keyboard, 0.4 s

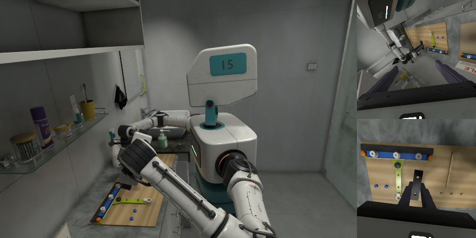R -290 653 1001, 0 100 1, 22 -1 97, 27. L -169 342 617, -28 48 83, -32 77 -55, 128. Base. Camera 765, -2 33 94, 100 7 0

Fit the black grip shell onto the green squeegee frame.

R> d2 f14 s70 q5 x8
